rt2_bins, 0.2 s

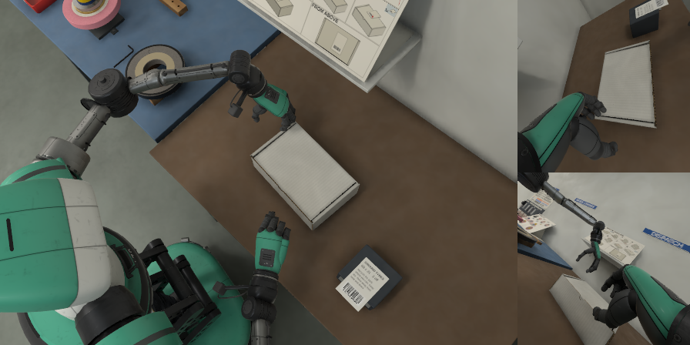R 443 -102 145, 55 50 -66, 48 46 75, 20, tips 15 22 124, 15 71 125, 6 44 74, -10 40 66, -21 39 60. L 609 131 151, -15 14 -98, -62 75 21, 60, tips 15 -10 124, 21 -85 126, 4 -84 125, -13 -85 122, -28 -87 109. Base. Camera 346 -369 1183, 13 36 -92, 81 -58 -11

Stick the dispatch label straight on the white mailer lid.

0 128 128 128 128 128 128 201 128 128 128 128 128 128 128 128 128 128 128 128 128 128 128 128 128 128 128 128 128 95 128 128 128 128 128 128 128 128 128 128 128 128 128 128 128 128 128 128
